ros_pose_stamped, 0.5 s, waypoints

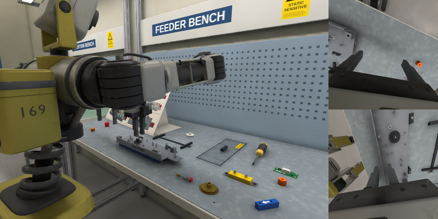R 320 -22 101, 0 0 -100, 100 -9 0, 23. L 379 251 102, 0 0 -100, 0 100 0, 110. Base. Camera -221 -506 343, 82 54 -20, 55 -83 0
right_pose: {position: {x: 0.3198, y: -0.0218, z: 0.1015}, orientation: {x: 0.738, y: 0.675, z: 0.001, w: 0.002}}
right_gripper: {position: 0.0227}
left_pose: {position: {x: 0.3787, y: 0.2510, z: 0.1015}, orientation: {x: 0.000, y: -1.000, z: 0.000, w: 0.000}}
left_gripper: {position: 0.1100}
base: {forward: 0.0000, left: 0.0000, turn_left: 0.000}

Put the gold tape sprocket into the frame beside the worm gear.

right_pose: {position: {x: 0.3153, y: -0.0453, z: 0.1015}, orientation: {x: 0.754, y: 0.657, z: -0.002, w: 0.004}}
left_pose: {position: {x: 0.3819, y: 0.2713, z: 0.1014}, orientation: {x: 0.035, y: -0.999, z: 0.000, w: 0.000}}
